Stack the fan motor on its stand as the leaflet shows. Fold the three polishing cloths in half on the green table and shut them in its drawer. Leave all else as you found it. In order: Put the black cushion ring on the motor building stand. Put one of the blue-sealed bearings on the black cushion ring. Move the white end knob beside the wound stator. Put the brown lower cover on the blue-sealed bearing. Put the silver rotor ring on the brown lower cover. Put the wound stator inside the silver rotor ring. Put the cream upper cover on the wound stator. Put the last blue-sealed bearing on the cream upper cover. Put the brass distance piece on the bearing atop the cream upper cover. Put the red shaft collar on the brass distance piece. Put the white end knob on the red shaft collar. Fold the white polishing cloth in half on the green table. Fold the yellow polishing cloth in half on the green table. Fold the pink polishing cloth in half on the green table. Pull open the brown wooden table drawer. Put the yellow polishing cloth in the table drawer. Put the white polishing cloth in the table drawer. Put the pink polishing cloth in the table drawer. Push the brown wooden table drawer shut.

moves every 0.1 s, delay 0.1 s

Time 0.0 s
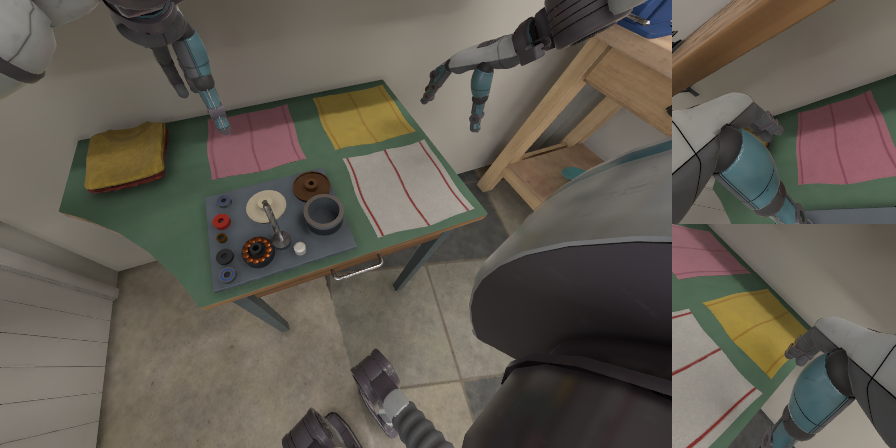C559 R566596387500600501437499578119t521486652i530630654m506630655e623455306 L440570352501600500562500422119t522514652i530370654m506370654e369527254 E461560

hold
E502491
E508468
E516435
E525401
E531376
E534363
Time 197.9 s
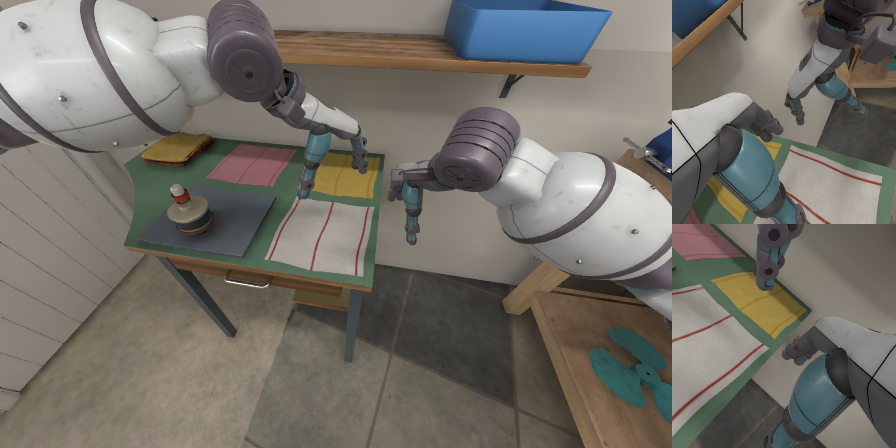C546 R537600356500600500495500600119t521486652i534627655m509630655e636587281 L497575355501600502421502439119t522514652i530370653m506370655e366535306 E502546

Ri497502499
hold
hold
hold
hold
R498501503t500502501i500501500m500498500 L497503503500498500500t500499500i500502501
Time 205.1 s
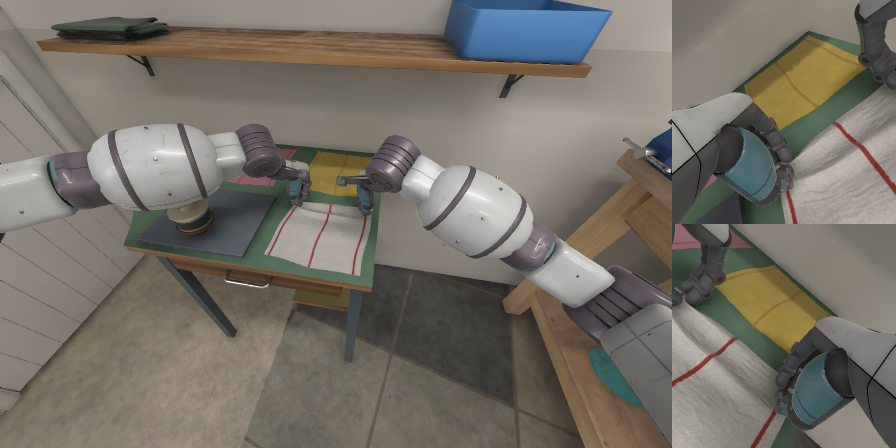C546 R519623384500600500498500600003t523554647i530572651m506581652e613598295 L470624394500600500471500404003t524447647i530428650m506420652e366556305 E502546

R500500498t498478507i500512504m500504503 L499500498t497527507i500485505m500495503
R500500498 Lt498522505
Rt500495501i500502501m500499500 L500501498t499508502i500498501m500501501
R500501499t500499500 L500502498
R500501498t500502500m500498500 L499502498t500497500i500504499
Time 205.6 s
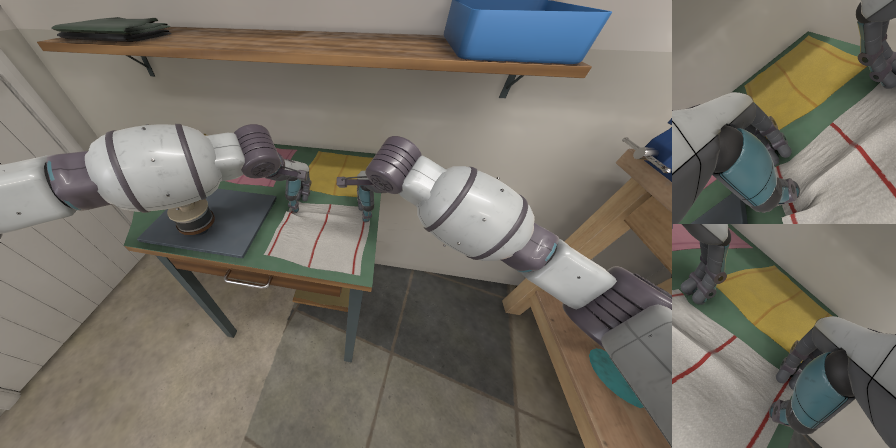C546 R519622383500600500498500600027t521534653i530581654m506583655e613598295 L470623393500600500471500404033t521470654i530415655m506417655e365556305 E502546

R500501498t500505500i500498500m500499500e502497500 L499502498t501494499i500505499m500501499
R500501498t501514497i500492498m500497499 L499502498i500504499m500503499
R500501498t502523493i500485495m500493497 Lt501493498i500504499
R500501498t503525491i500483494m500491497 L499501499t502483495i500510497m500505498
Rt501514495i500490497m500494498 L500501499t503474492i500515495m500508497
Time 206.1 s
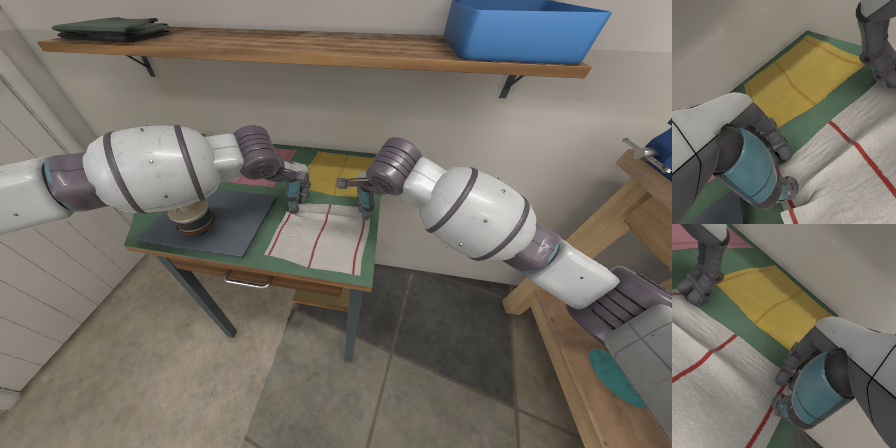C546 R519623382500600500498500600007t522548650i530573652m506578653e614598295 L470623392500600500471500404023t521464653i530421654m506421654e365556304 E502546

Rt498483505i500509503m500504502 Lt502477492i500514495m500508497
Rm500506503 L500500500t501486495
Lt500491497i499507498m500502500
Ri500502501 Lt500497499i499504499m500499501
Lt499500501i500503500m500499502
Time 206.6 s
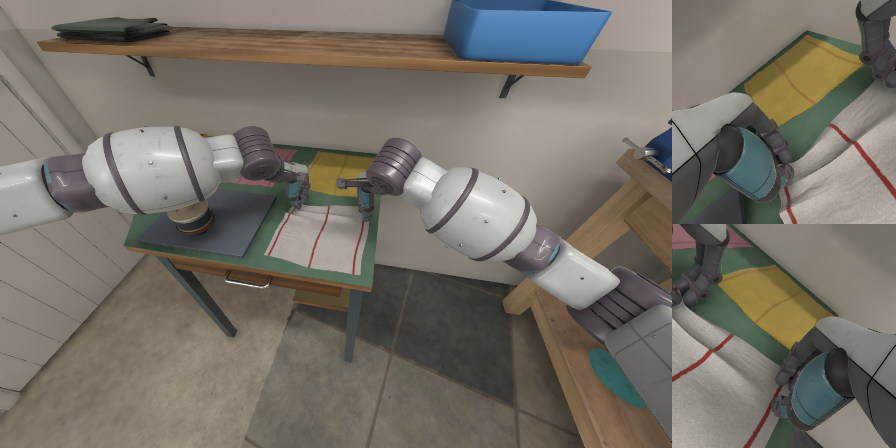C546 R519623382500600500498500600017t521540653i530578654m506578654e614598295 L470624391500600500471500404000t523448649i530428652m506429651e365556304 E502546

Rt501498501i500501501 Lt499502501i500502500
R500500501t501497501i500502501m500503501 Lt500493498i500507498m500502500
R499499501499501500500m500502501 Lt502483493i500513496m500506498
R499498502498501500500t500495500i500505500m500504500 Lt502481492i500514495m500506497
R498497503498500500500t500499500i500503500m500499500 Lm500505498
R498496504497499500500t500498500i500502500m500501500 Lt502481492i499515494
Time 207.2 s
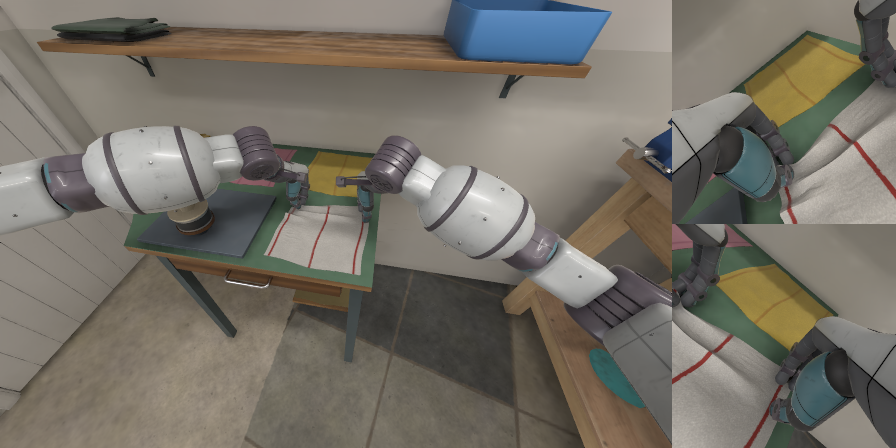C546 R519622382500600498499502600024t522536654i530580655m506580655e613597296 L470624391500600500471500404000t523449650i530430653m506432651e365556304 E502546

R498496504497500500500t500501500 Lm500503499
R499497504t500497500i500503500m500504500 Lt502481492i499516494m501503499
R499499504t500498500i500502500m500503500 Lt502480492
R499500505t500498500 Lm500504499
R498501505 Li500517494m500504499
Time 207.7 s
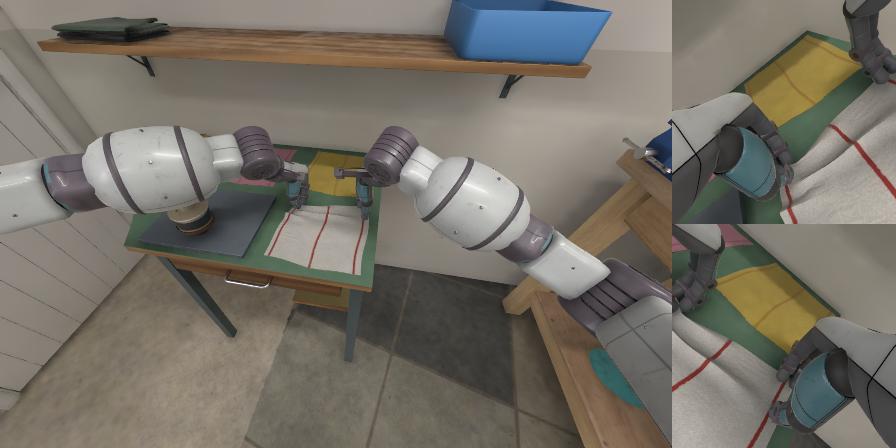C546 R518621384500600495499505600030t521533654i530584655m506583655e611596298 L470624391500600500471500404000t522448650i529429653m506433651e365556304 E502546

R498502504t500497500i500502500m500502500
R499503502t500494500i500506500m500506500 Lt502479491i500518493m500504498
R500504501t500494500i500506500m500506500 Lm500505498
R500505500 Lt502478491
R500504500
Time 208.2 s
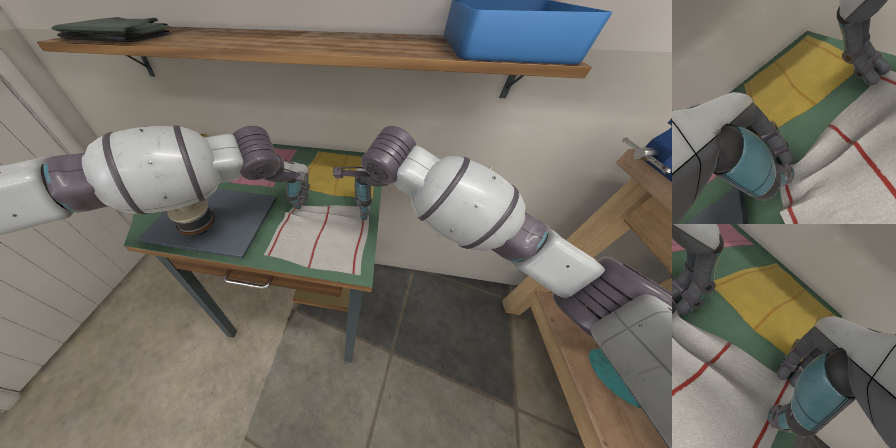C546 R517622386500600495499505600041t521528654i530589655m506589655e610597299 L470623391500600500471500404000t523448651i530430654m506435651e365556304 E502546

R500504500 Li499518493
hold
R500504500i500502500
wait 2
Rt500501500i500501501m500499500
hold
R500504499t500503500i500500501m500498500
R500504498500500500500t500504500i500499500
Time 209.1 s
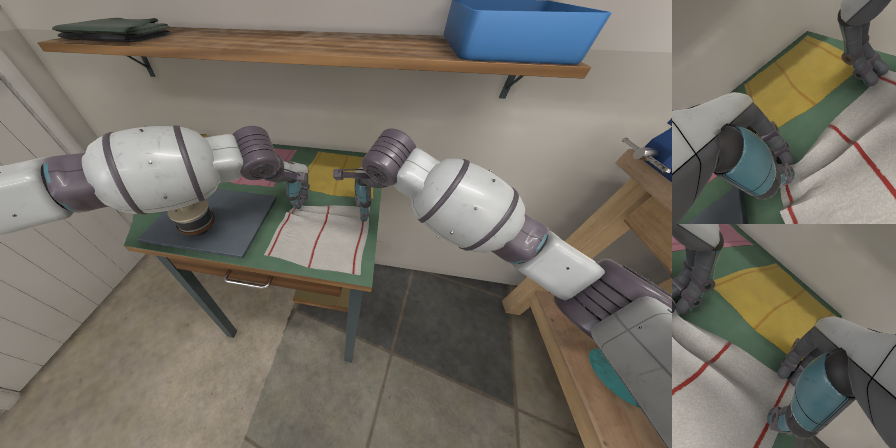C546 R517622386500600496499504600042t521527654i530589655m506589655e610597298 L470623392500600500471500404000t523448651i530430654m506435652e365556304 E502546

R500504498t501509498i500494499m500497499
R500504498500500499500t500502500i500497500m500499500
R500504498500500499500t500507498i500493498m500497499
R500503497500500500500t499498501i500499500m500499501
R500503497500500500500t500501500i500497499m500499500
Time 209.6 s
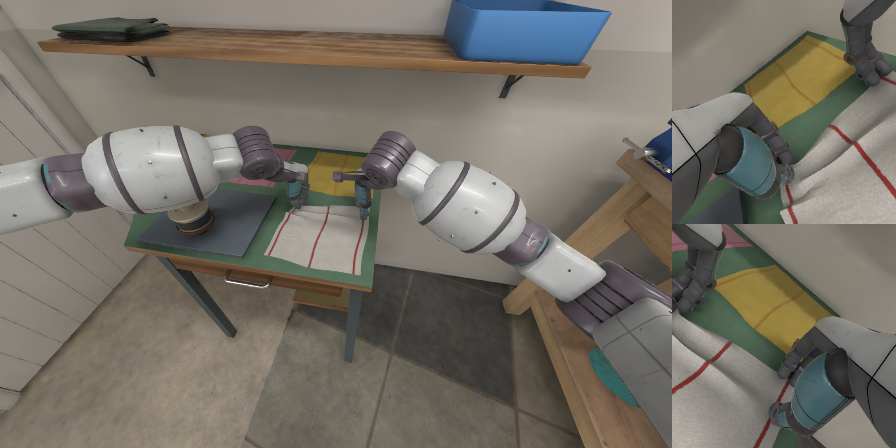C546 R517622385500600498499502600035t522533653i530588655m506587654e611597297 L470623391500600500471500404000t523448651i530430654m506435652e365556304 E502546

Rt501508498i500492498m500497499
R500503498t500501500i500497500m500496500
Ri500498501m500496500
R500502498t499498501i500498501m500499500
R500503498t500498501i500499501
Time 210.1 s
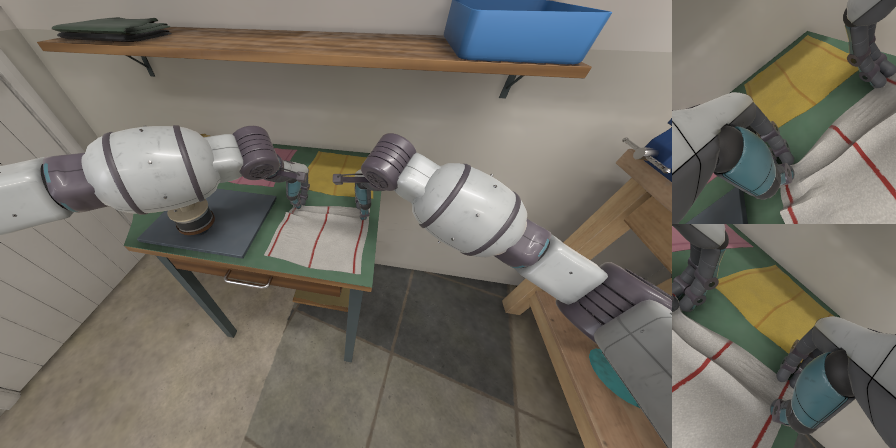C546 R517622384500600498499502600028t522536653i530583654m506585655e611598297 L470623391500600500471500404000t523448651i530430654m506435652e365556304 E502546

R500503498t501510498i500493498m500496499
R500503498t502521494i500485496m500492498
R500503498t503527491i500480494m500490497
R500502498m500492498
Rt501511496i499492497m500494499
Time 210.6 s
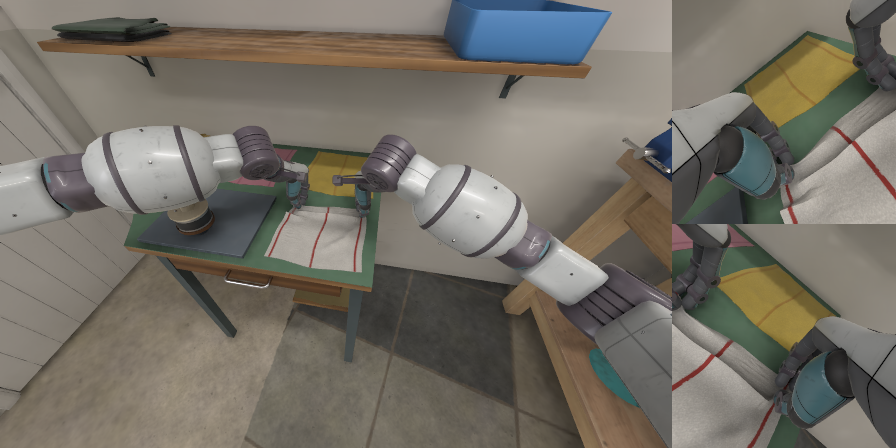C546 R517623383500600498499502600000t523554648i530570651m506576652e611598296 L470623391500600500471500404000t523448651i530430654m506435652e365556304 E502546

R500500499t501509497i499492498
Rt501510496i499490497m500497499
R500500499t502511496i500489496m500496499
R501501499t502512496i500488496
R501501498m501497500
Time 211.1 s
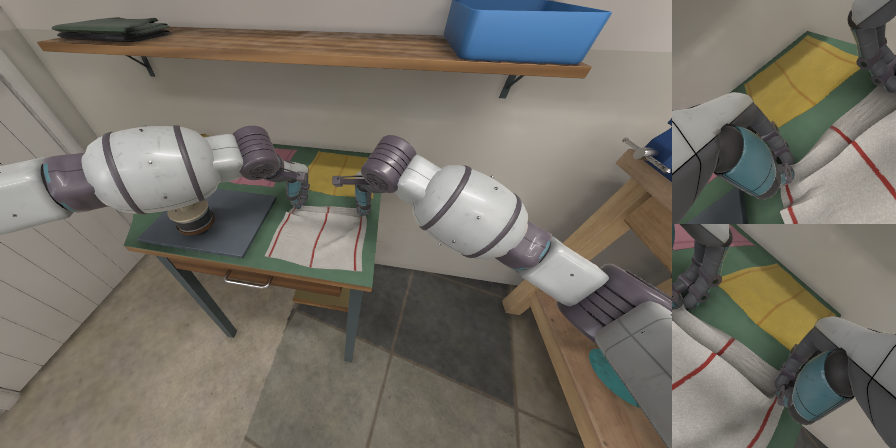C546 R517623383500600498499502600000t522557648i529569652m506569651e612598296 L470623391500600500471500404000t523448651i530430654m506435652e365556304 E502546

Rt502513495i500486496m501497500
R500501499i499486495
R500501498t502514494i499485494m500497499
Ri499485494m500497499
R500501498
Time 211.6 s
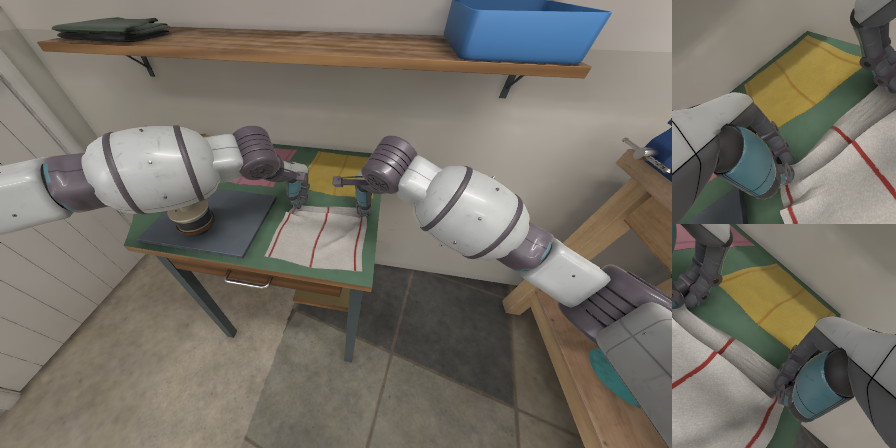C546 R517623382500600498499502600000t522558648i529570653m507566651e612598296 L470623391500600500471500404000t523448651i530430654m506435652e365556304 E502546

Rt503515494i500484494m500497499
R500501499
R500502499
Rt503516493i499483493m500497499
hold
R499502499500499500500
hold
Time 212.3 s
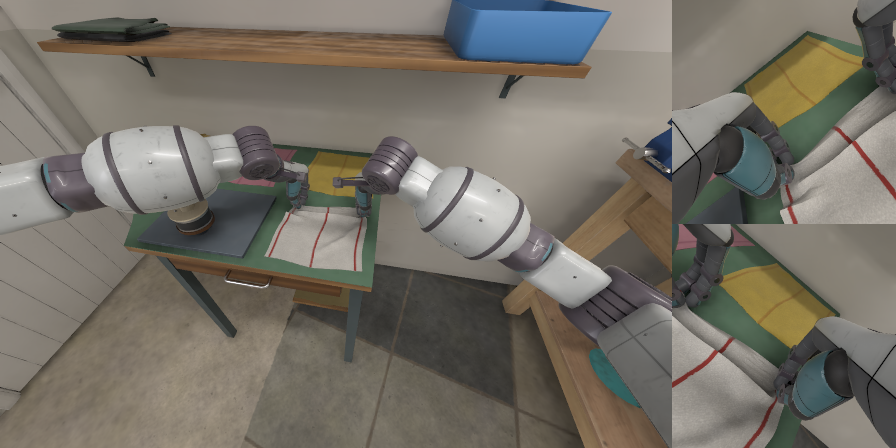C546 R517623381500600498499502600000t522558649i530570654m506565651e612598296 L470623391500600500471500404000t523448651i530430654m506435652e365556304 E502546

hold
R500502500
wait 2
R500500500500500500500 L500499500
R500497499 L500497499
R499493499501500500500e502495502 L500494499501500500500
R499490499502500500500m500497499 L500490498t502478490
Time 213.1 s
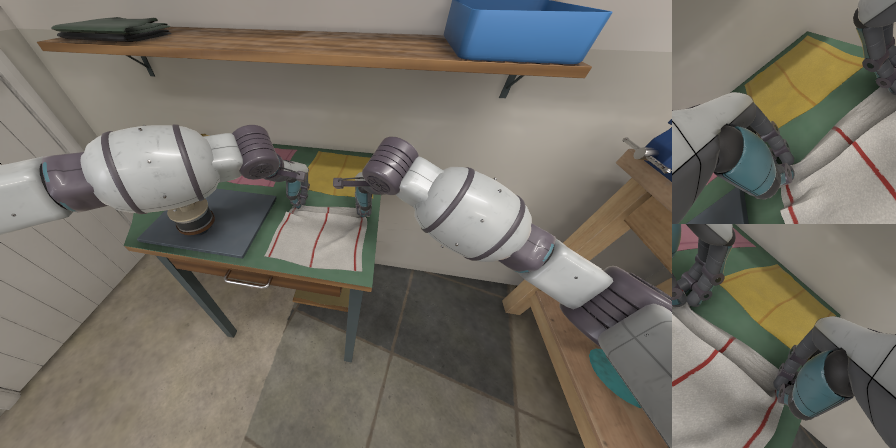C546 R517623381500600498498502600000t522558649i530569654m506565651e613598295 L470623391500600500471500404000t523448651i530430654m506435652e364556304 E502546

R500489499502500500500 L499489497501500499500
R500489498502500500500 L499490497501500499500
R499490497503500500500 L499491496502500499500
R499490496503500500500 L500490495
R499491496502500500500t499491504i500500501m500502503 L499491494502500500500e494493496
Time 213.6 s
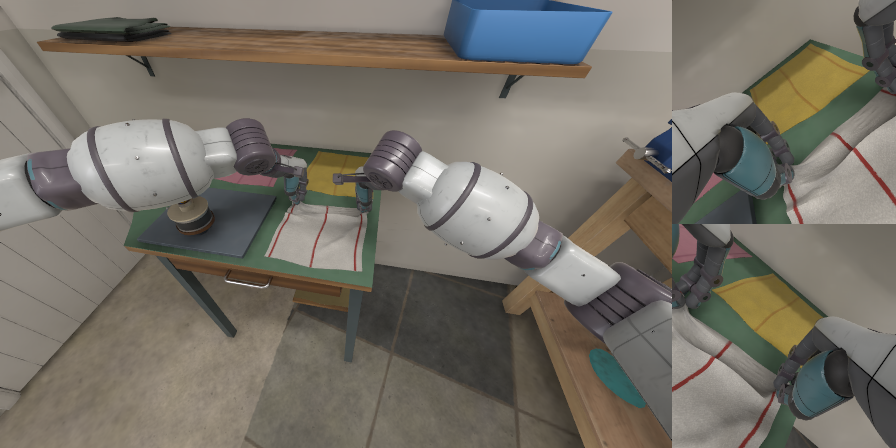C546 R517617380500600503498497600000t522558649i530569654m506564651e614596296 L470618390501600503471503404000t523448651i530430654m506435652e362555302 E502546

R499490496502500500500t499493504i500498501m500501503 L499491495502500499500
R499491495502500500500i500496500m500500502 L499491495502500499500
R499491495503500500500t500499501i500495500 L499490495502500499500
R499493496t502510497i499493498m500496499 L499493496502500500500
R500496498t503521492i499486494m500493497 L500496497
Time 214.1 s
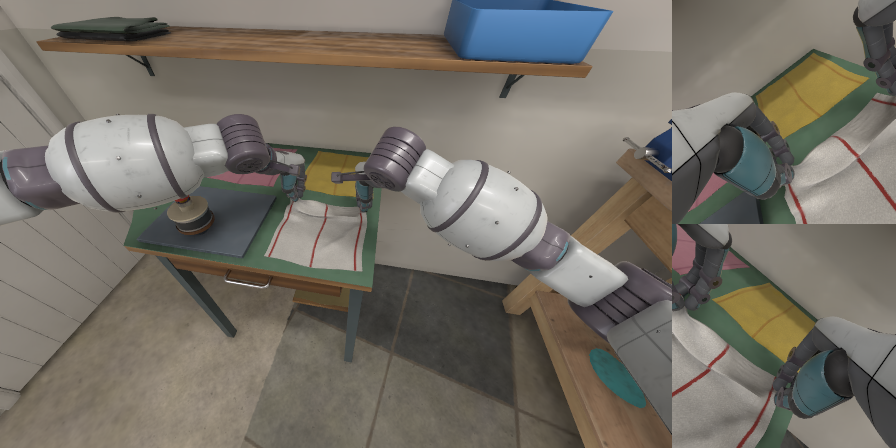C546 R516612378500600508498492600000t521551653i530567655m506564654e615596296 L469612387502600507471507405000t523448651i530430654m506435652e360552300 E502546

Rt503521492i499486494 L500499499
Rt502513495i499491496m500497498
R500500500t501505498i500496499m500499500 L500500500
Rt500499500i501500500m500501501
hold
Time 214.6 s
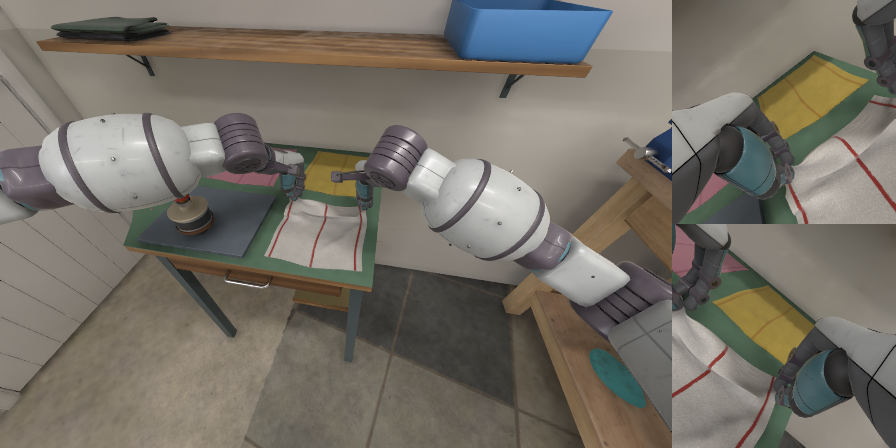C546 R516610377500600508498492600000t521553652i530567655m505563654e615595296 L469611386502600508471508405000t523448651i530430654m506435652e359552299 E502546

hold
Ri499499499m501500499
Ri499498499
Ri499499500
R500501501t500498500i500501500m500503500
R499502502499500500500t500495500i500502500m500504500
R499504503t500491500i500506500m500508501
R499504504499500500500t501495500i500502500m500504500
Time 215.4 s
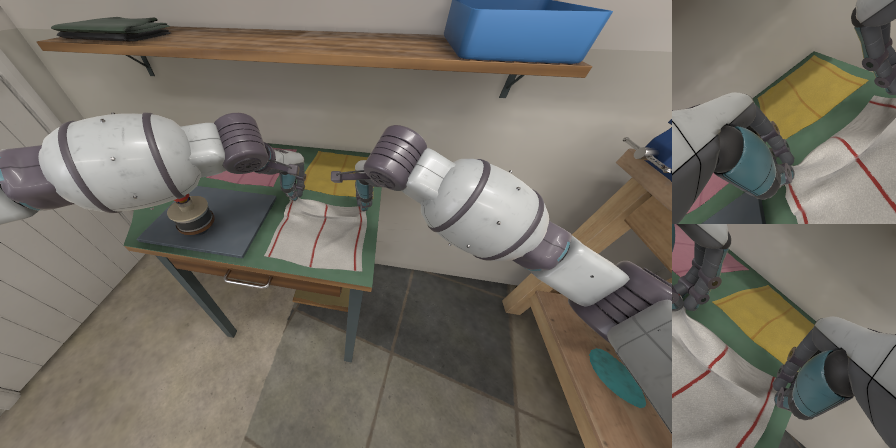C546 R516611378500600507498493600000t520550653i530568655m506566654e614595296 L469611386502600508471508405000t523448651i530430654m506435652e359552299 E502546

R499504504498500500500t501495500i500504500m500505500
R498503504t501497501
R498503504499500500500t500494501i500506500m500506501
R499504504498500500500t500497500i500503500m500503500
R499504504t500495500i500505500m500505500
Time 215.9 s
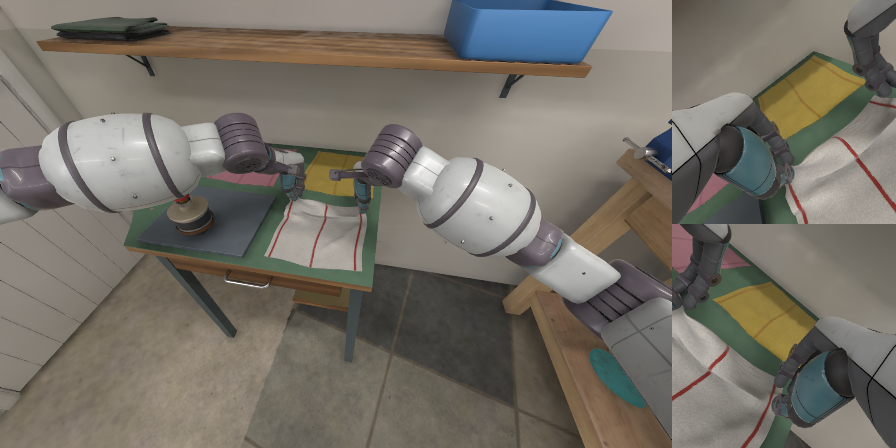C546 R515613380500600505498495600012t521542653i530574655m506574654e613596297 L469611386502600508471508405000t523448651i530430654m506435652e359552299 E502546

R499503504499500500500t500498500i500501500m500502500
R499504504498500500500t500496500i500504500m500505500
R499504503t500498500i500502500m500502500
R498504503499500500500t500495500i500505500m500505500
R498504503499500500500t500498500i500502500m500502500
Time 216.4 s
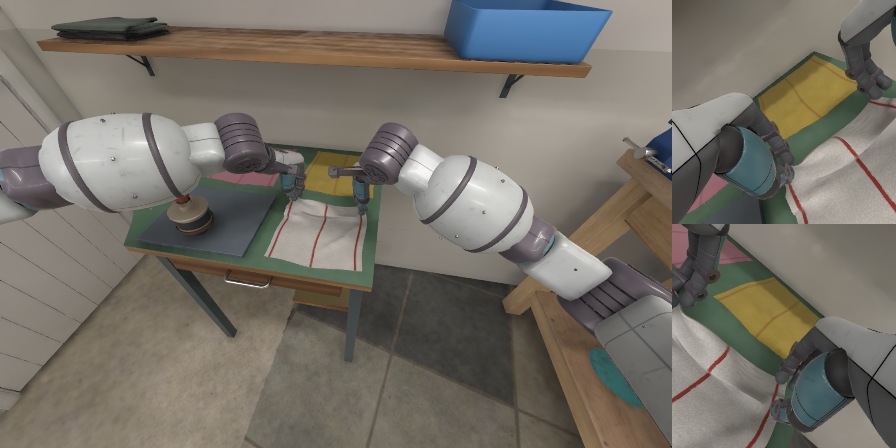C546 R515615382500600501498499600023t521536653i530580655m506580654e611596298 L469611386502600508471508405000t523448651i530430654m506435652e359552299 E502546

R498504503499500500500t500495500i500505500m500505500
R498504503499500500500t500498500i500502500m500502500
R498504503499500500500t500495500i500505500m500505500
R499504503499500500500t500498500i500502500m500502500
R499504503499500500500t501495500i500505500m500504500
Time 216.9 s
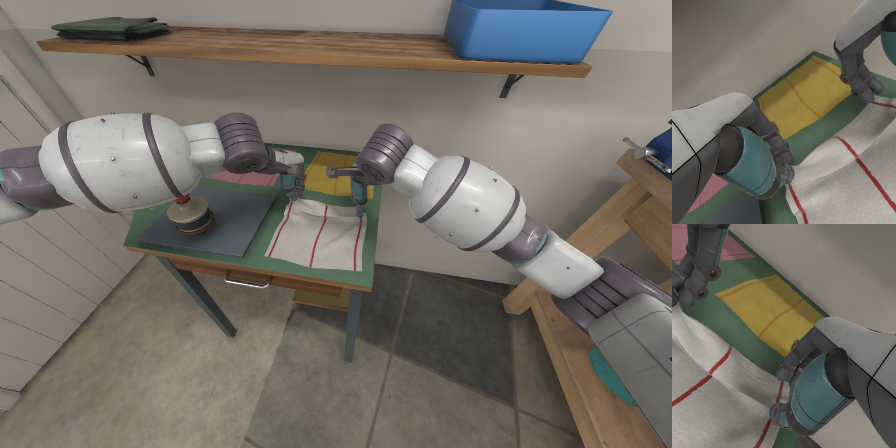C546 R514617383500600499498501600033t521531653i530585655m506585654e609597299 L469611386502600508471508405000t523448651i530430654m506435652e359552299 E502546

R499504502499500500500t501498500i499502500m500502500
R499503502499500500500t500495500i499504500m500505500
R499503501t500493500i500506500m500507500
R499502501t500490500i500509500m500509500
R500503500t500489500i500511500m500510500
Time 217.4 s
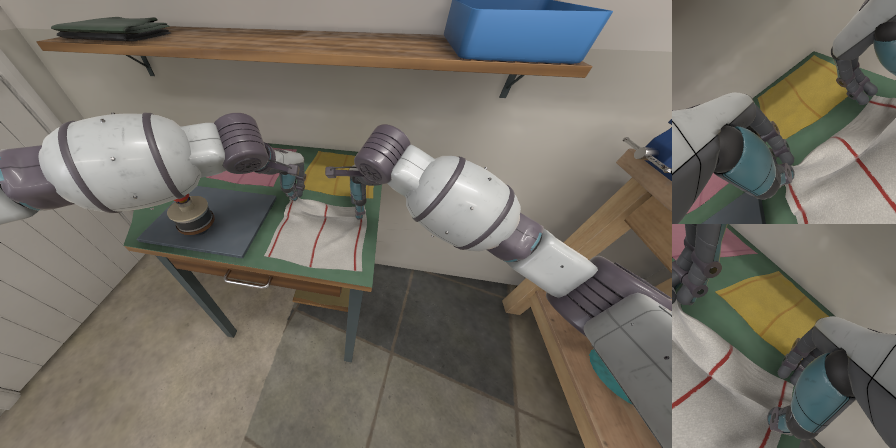C546 R513619384500600497498503600047t521525653i530591655m506592654e608597299 L469611386502600508471508405000t523448651i530430654m506435652e359552299 E502546

R500504500t500489500i500511500m500510500
R500506500t500492500m500507500
R500506500
R500505500
R500503500m500501500
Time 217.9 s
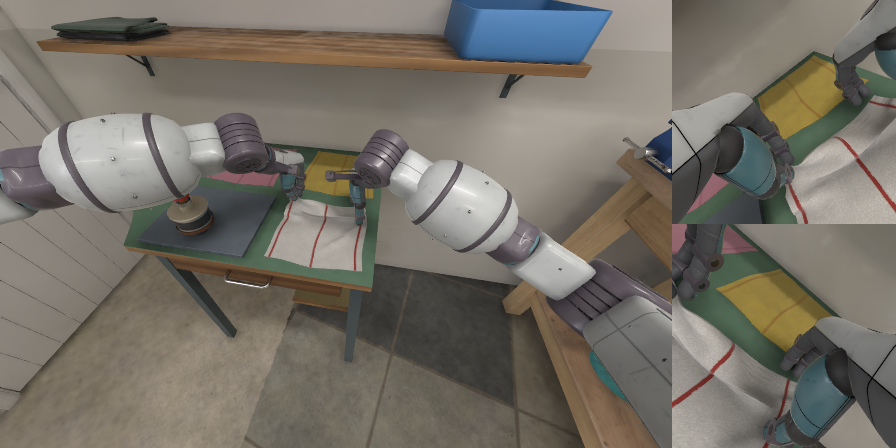C546 R513621384500600497498503600074t521511653i530605655m506605654e608598299 L469611386502600508471508405000t523448651i530430654m506435652e359552299 E502546

R500502500
hold
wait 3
R500501499t500502500i500499500m500499500
Rt500506500i500497500m500498500
R500501499t501508500i500495500
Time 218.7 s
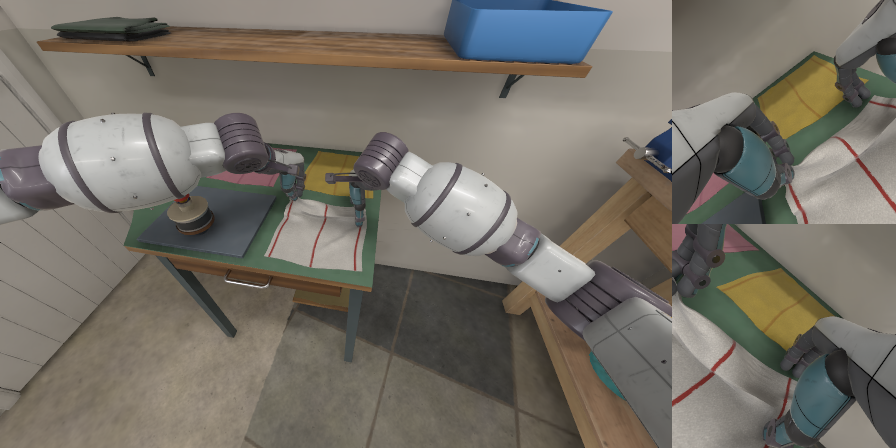C546 R513622384500600498498502600075t521510653i530606655m506606654e608599298 L469611386502600508471508405000t523448651i530430654m506435652e359552299 E502546

R500501498t500505500i500496500m500498500
Rt500505500i500495500m500496500
R500501498t500503500
Rt500504500i500494500m500496500
R500501498m500497500
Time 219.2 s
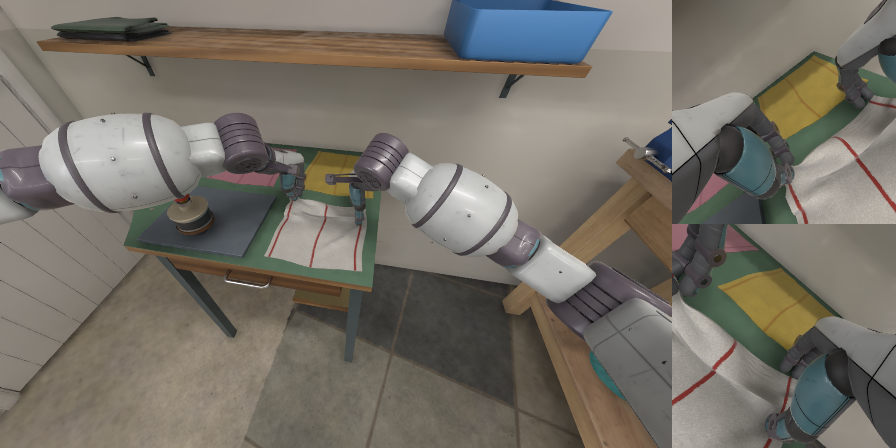C546 R513622383500600498498502600062t522519653i530602655m506602654e608599298 L469611386502600508471508405000t523448651i530430654m506435652e359552299 E502546

Rt500504500i500494500m500497500
R500501498t500505500i500494500m500496500
R500501498i500494500
R500501498t500504499i500494499m500496499
Rt500503499i500495499e502497501
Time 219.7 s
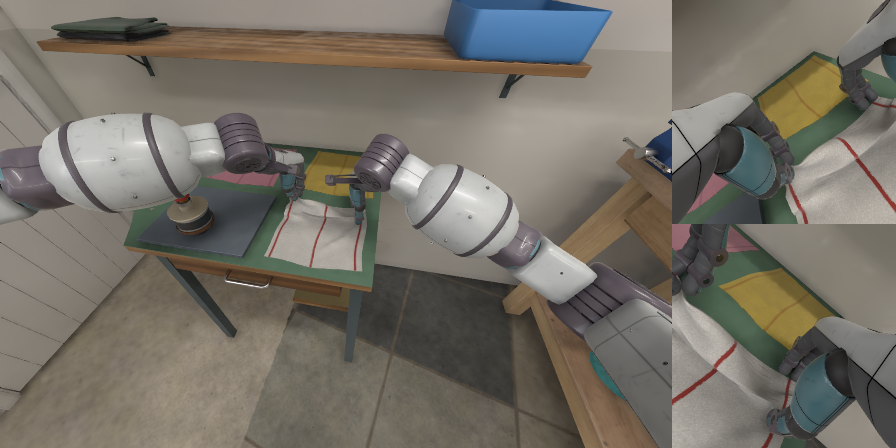C546 R513622383500600498498502600051t522525653i530596655m506596654e608599298 L469611386502600508471508405000t523448651i530430654m506435652e359552299 E502546

R500501499t500503500i500496500m500497500
R501500498t500501500
Rt500501500i500497500m500498500
R500501499t500502500i500496500m500497500
R499501499t500503500
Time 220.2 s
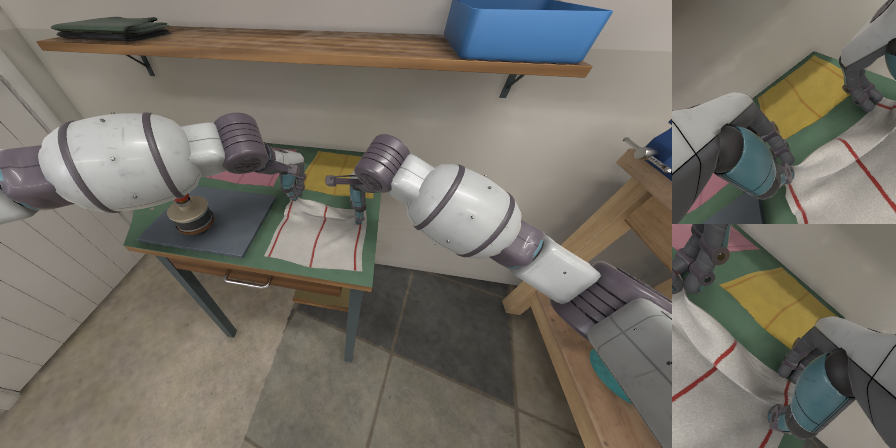C546 R513622382500600498498502600043t522528653i530591655m506592654e609598298 L469611386502600508471508405000t523448651i530430654m506435652e359552299 E502546

R499500498t500503500i500496500m500497500
R500501498t500503500i500496499m500497500
R500501498i500496499
Rt500503500m500498500
R500500499i500497500m500498500
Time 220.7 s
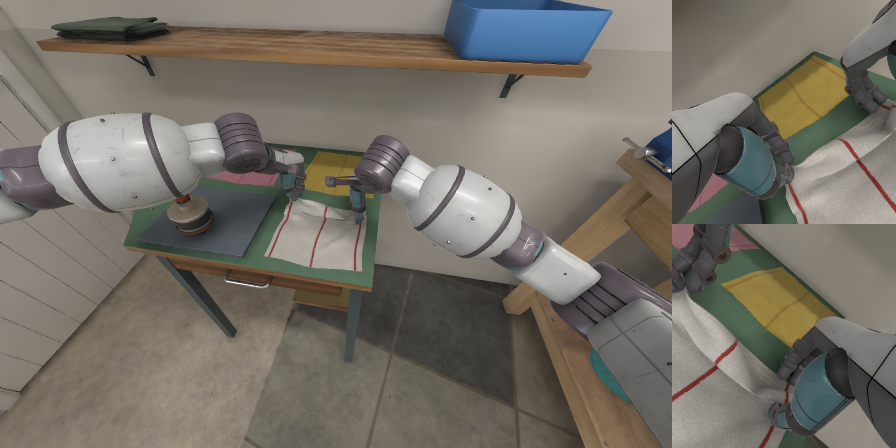C546 R513622381500600498498502600035t522532653i530586654m506588654e609599297 L469611386502600508471508405000t523448651i530430654m506435652e359552299 E502546

R500500499t499501500i500498500
R500500499
Rm500499500
Rt500499500
hold
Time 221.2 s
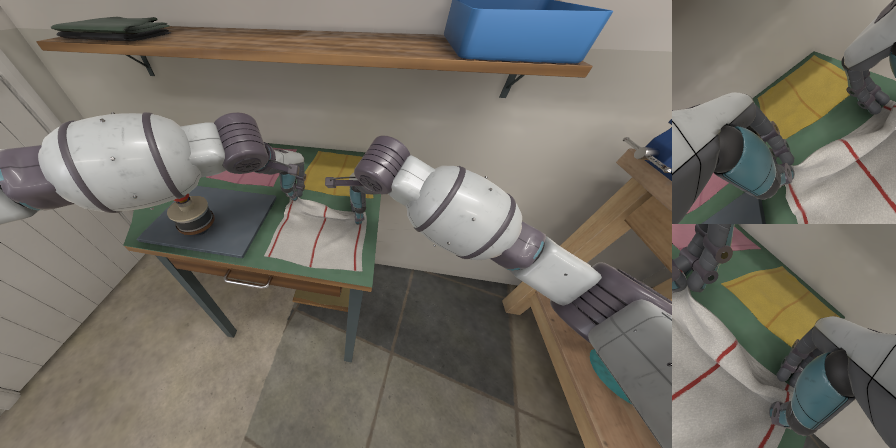C546 R513622381500600498498502600031t522534653i530584654m506586654e610599297 L469611386502600508471508405000t523448651i530430654m506435652e359552299 E502546

hold
Rt500499500
R500500499t500498501i500501501
Rt500501500
R500501499t500506499i500498500m500499500
R500501499t500499500i501500500
Rt500499501i500498500
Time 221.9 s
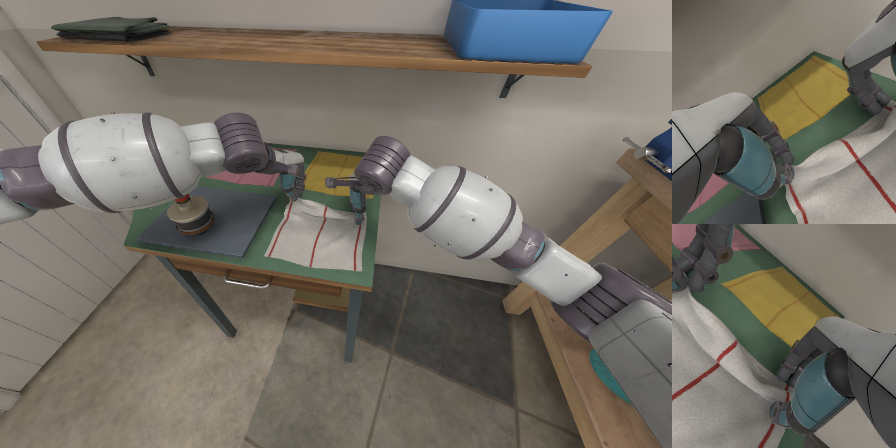C546 R513622380500600498498502600029t521535653i530585655m506585654e610599297 L469611386502600508471508405000t523448651i530430654m506435652e359552299 E502546

Rt500499501i500499500m500501501
R500501499t500505499i500496499m499500500
Rt500499500i500498500m500498500
Rt500499500i500498500m500498500
Rt500499500i500501500m500501500
R500501499t500505499i500498499m500499500
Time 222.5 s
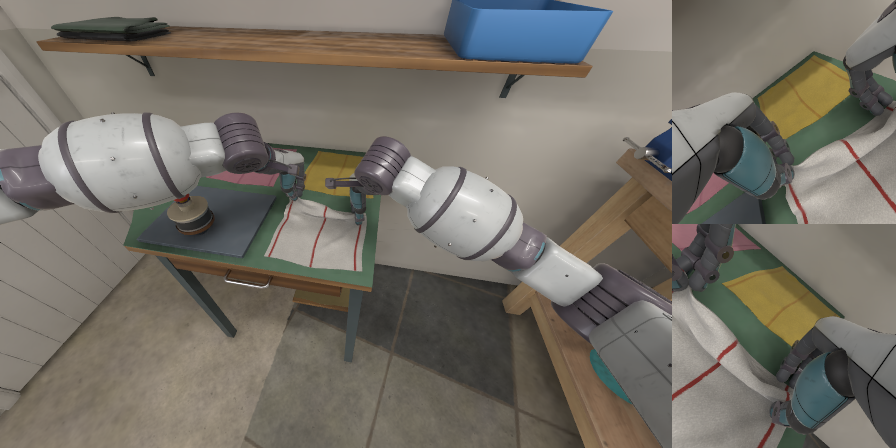C546 R513622380500600498498502600029t521534653i530583655m506584654e610599297 L469611386502600508471508405000t523448651i530430654m506435652e359552299 E502546

Rt501508498i500496499
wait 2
Rt500501500
R500500499i500499500
Rt500501500m500499499
R500500499i500499500
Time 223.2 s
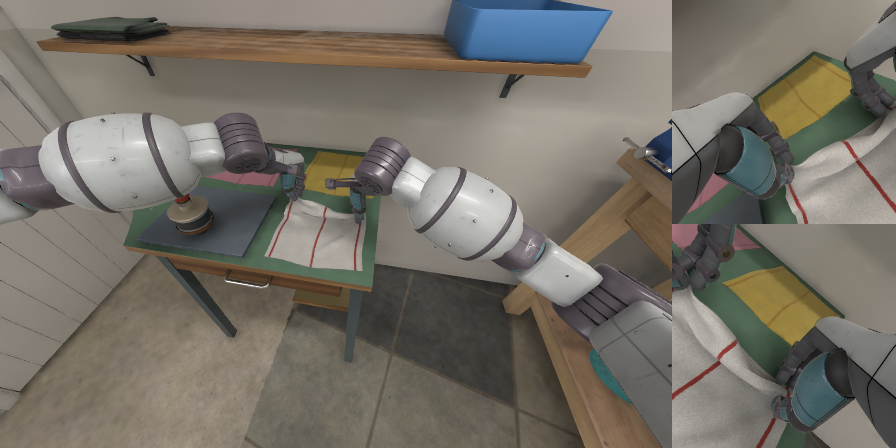C546 R513622379500600498498502600019t522541651i530579654m506583654e610599297 L469611386502600508471508405000t523448651i530430654m506435652e359552299 E502546

Ri500499500m500499500
R500500499
Rm500499500
R500500499t500501500i500499500
R500500499
R500500499m500499500
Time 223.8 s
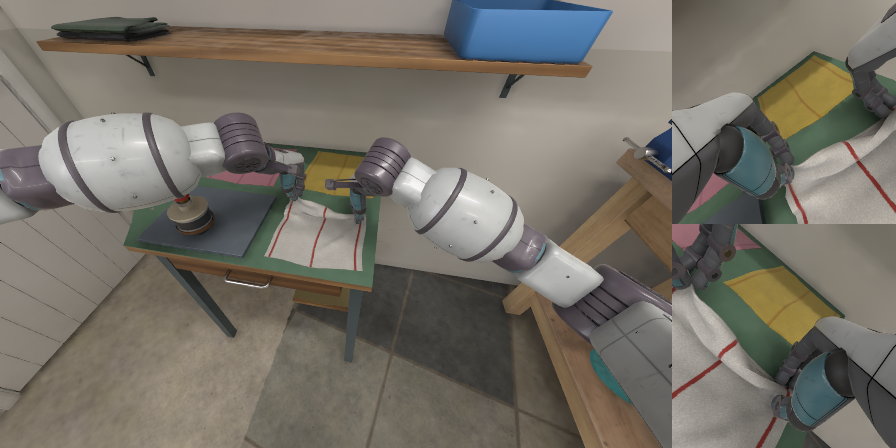C546 R513622379500600498498502600017t522542651i530578654m506581654e610599297 L469611386502600508471508405000t523448651i530430654m506435652e359552299 E502546

R500500499t500501500
R500500499i500499500
R500500499m500499500
R500500499t499501500
R500500499
R500500498i500499500m500499500
Rt500501500
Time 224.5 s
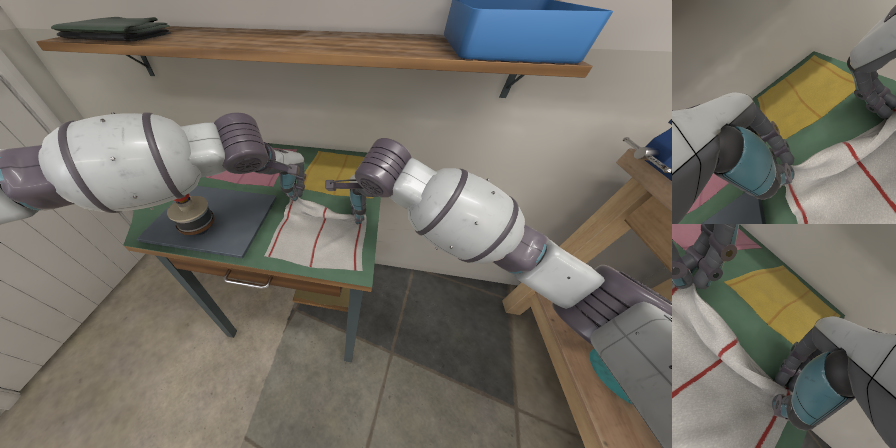C546 R513622378500600498498502600015t522544652i530577654m506580654e610599296 L469611386502600508471508405000t523448651i530430654m506435652e359552299 E502546

Rt500501500i500498500m500499500
R500500499m500499500
Rt500502500
Rm500498500
Ri500498499
Rt500502499
Ri500497499
Rt500505499i500496499m500498499
Rt501512497i500491498m500496499
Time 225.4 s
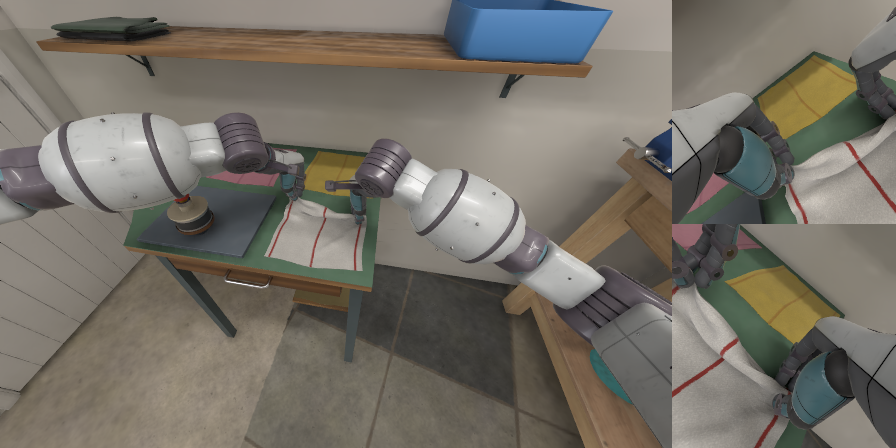C546 R513622378500600498498502600012t522544652i530576654m506578654e610599296 L469611386502600508471508405000t523448651i530430654m506435652e359552299 E502546

Rt502518494i500488496m500494498
Rt502515495i500490497m500494498
Ri499491497
Rt501513495m500496499
Ri499490496
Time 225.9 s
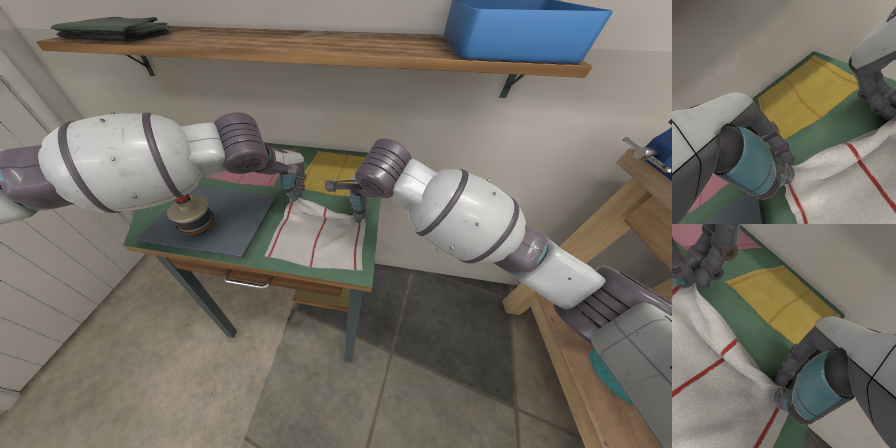C546 R513622378500600498498502600000t522552650i530571653m506572652e610599296 L469611386502600508471508405000t523448651i530430654m506435652e359552299 E502546

Rt502513495i500489496m500497499
hold
Rt502514495m500497499
R500498499 L500498498501500500500
R500496499501500500500 L499496496502500499500
R500493498503500500500i500488496m501497499 L498494493503500499500
R500490497504500500500 L497492491503500499500
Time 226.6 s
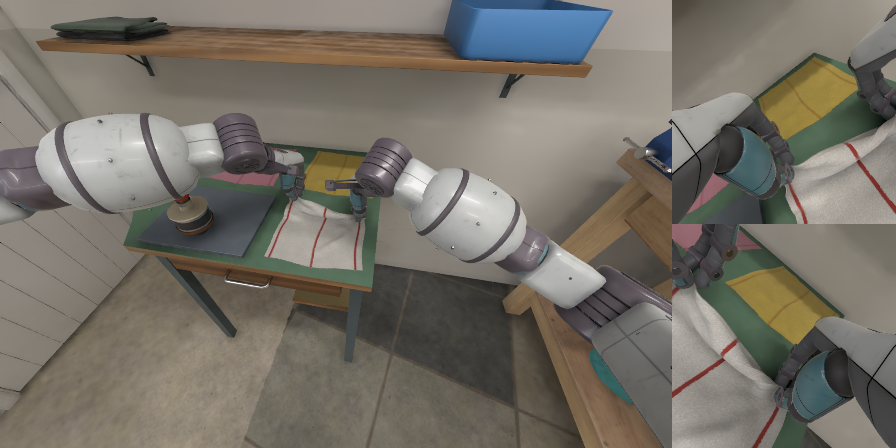C546 R513621377500600498498502600000t522553650i530571653m506570652e611599296 L469610386503600509471509405000t523448651i530430654m506435652e358552298 E502546

R500489497504500500500 L498492490504500499500
R500489497504500500500t501514494i499487496 L498493489504500499500
R500490496504500500500 L497495489503500499500
R500491495504500500500t501515494m500498500 L497496488503500499500
R499492494504500500500 L497498487503500499500
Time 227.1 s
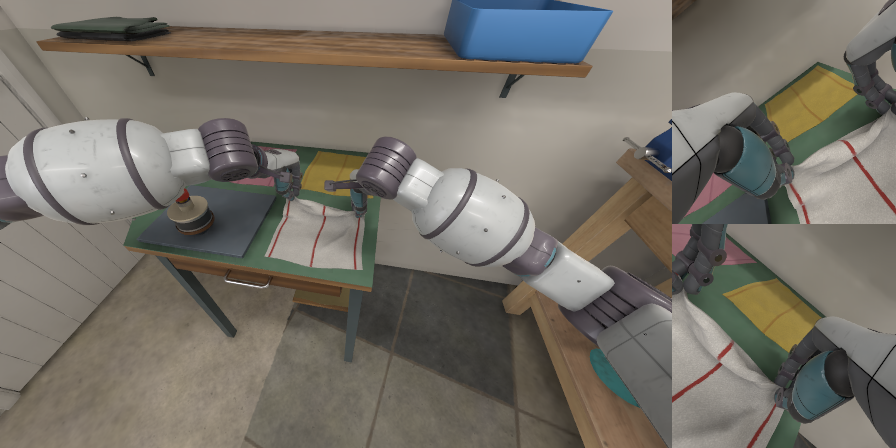C546 R513616376500600506498494600000t522552651i530570654m507569652e612599295 L468606381504599516471516406000t523448651i530430654m506435652e354552294 E502546

R499493493505500500500e505497498 L496498487504500499500
R499493492505500500500t502516494i500487495m500498499 L497498487504501499500
R499494491505500500500 L497498487503500499500e491499489
R499495490505500500500i499487495 L497500488503500499500e492499490
R499496489505500500500m500498499 L497501488503500499500
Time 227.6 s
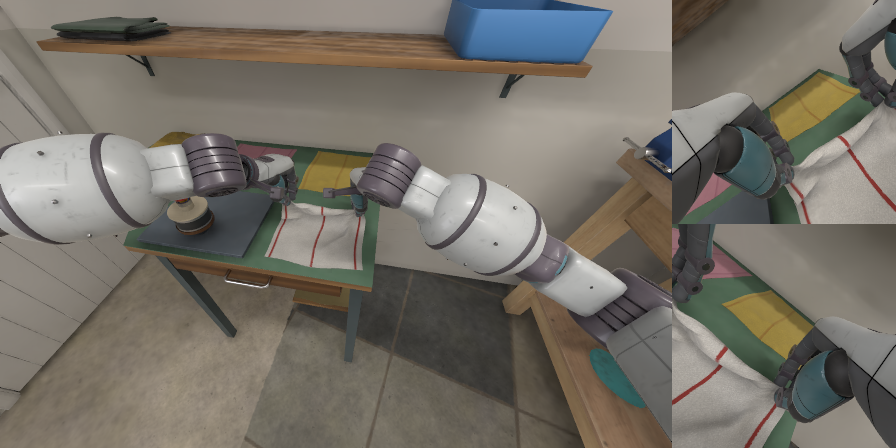C546 R513612372500599515498485599000t523552651i531570654m506568652e615598294 L466605374506597522471523407000t523448651i530430654m506435652e349553288 E502546

R499497489504500500500 L497504488502500499500
R498496489504500500500 L497504488502500499500
R498498490504500500500 L497505488503500499500
R498500489504500500500 L497504487503500499500
R499502489504500500500 L497505487502500499500
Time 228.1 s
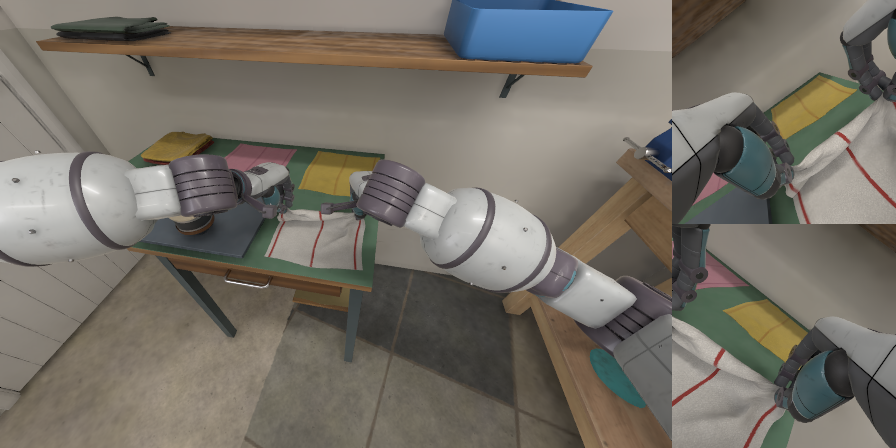C546 R512610367500597523498477597000t522553651i529571654m506568652e617600291 L464606368508596528472529408000t523448651i530430654m506435652e346555282 E502546

R499503489504500500500 L497504488502500499500
R499503489504500500500 L497505489503500499500
R498503489504500500500 L498506489503500499500
R498504489504500500500e504503493 L498507489502500500500
R499505489504500500500e504503493 L498508490502500500500
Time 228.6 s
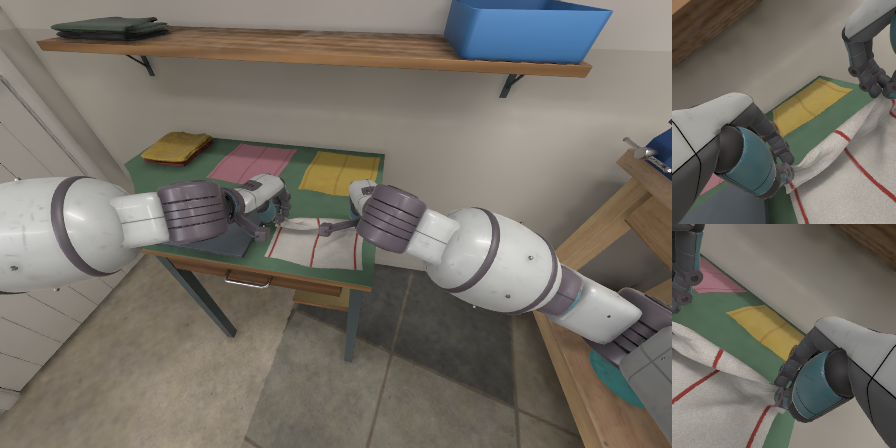C546 R511611361499595530498470595000t522552651i529571654m506568652e618603287 L463609362510594532473534410000t523448651i530430654m506435652e342558277 E502546

R499505490503500500500e504504493 L498509491502500499500
R499506490503500500500e502506494 L497511491502500499500
R499506491503500500500e502505494 L497510492
R499508491503500500500 L498510492502500500500
R499507492503500500500 L498509492502500499500
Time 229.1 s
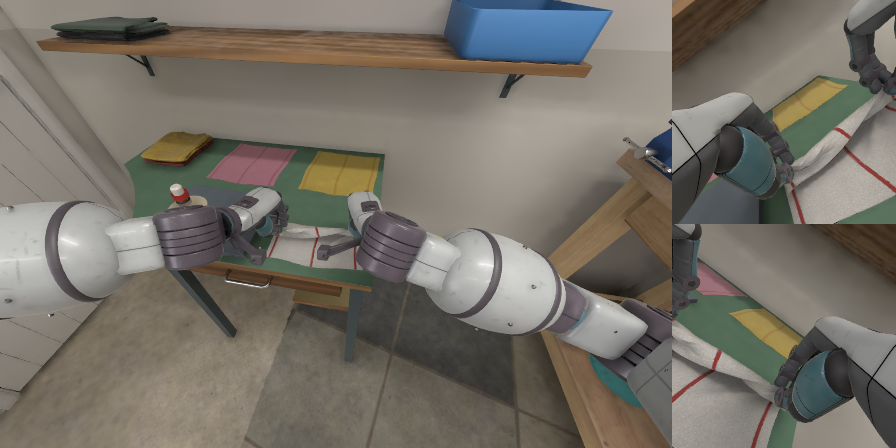C546 R511614356499593536498464593000t522552651i529571654m506568652e620605284 L462614357511593536473537411000t523448651i530430654m506435652e340560272 E502546

R499507492502500500500 L498510492502500499500
R499506493502500500500 L498508493e498501495
R500505495 L499506495501500500500e498500497
Le498500498
L500502499
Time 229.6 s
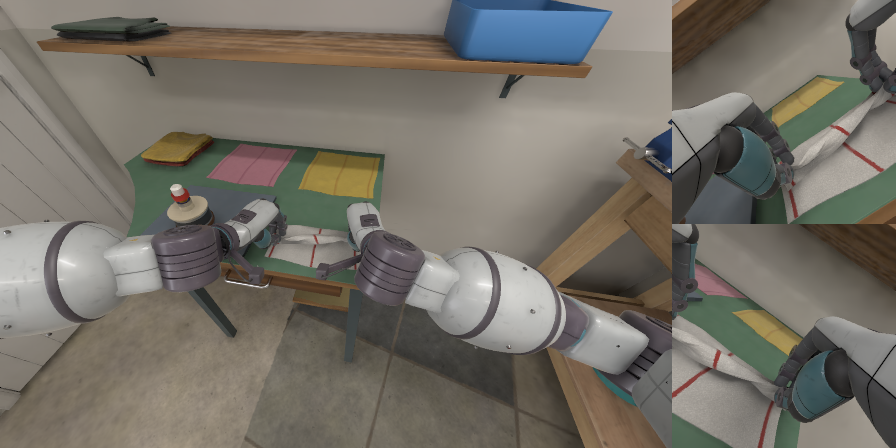C546 R510617353499591540498460591000t522552651i529571654m506568652e621608280 L461618353512591539474540412000t523448651i530430654m506435652e339562269 E502546

hold
hold
R499499498 L500499499t502478491
R499498496498500500500t501510496i500490497m500500501 L500498498498500500500t501485494i499514495m500501500
R499497495497500500500t500497500i500500499m500505502 L499497497497500501500t500500499i500503499m500494502
